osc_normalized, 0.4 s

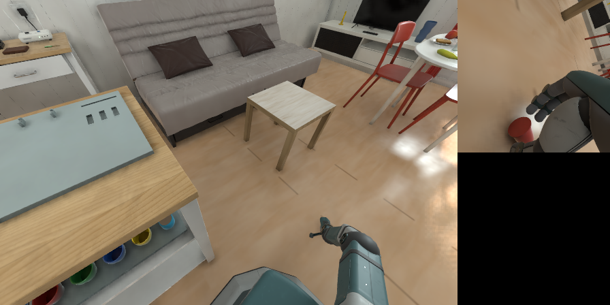R 658 63 32, 17 -27 -95, 88 48 2, 43, tips 15 18 124, 21 75 126, 4 76 125. Base. Head 46 49. Camera -5 229 1148, 46 47 -75, 72 -70 0

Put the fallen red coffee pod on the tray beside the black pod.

[0.004, -0.006, -0.032, 0.000, 0.000, 0.000, 0.13, 0.000, 0.000, 0.000, 0.000, 0.000, 0.000, 0.000, 0.000, 0.000, 0.000, 0.000, 0.000, 0.000, 0.000]
